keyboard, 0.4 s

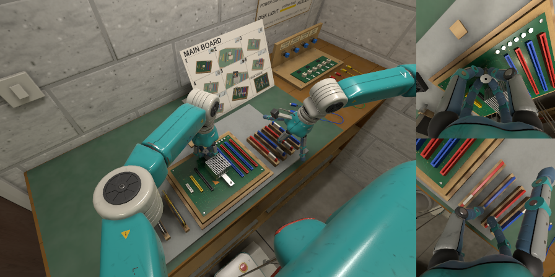R 242 562 431, -26 96 11, 77 13 62, 13, tips 0 -14 123, 95 0 110, 0 13 123, -90 0 114. L -19 582 399, 1 100 1, 68 -1 73, 16, tips 0 15 123, 14 0 124, 0 -15 123, -16 0 123. Base. Camera 1521, -1 79 61, 100 2 0

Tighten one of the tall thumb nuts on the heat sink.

L> e18 x16 thumb 0 -9 -5 index -11 0 -8 middle 0 12 -7 ring 18 0 -8
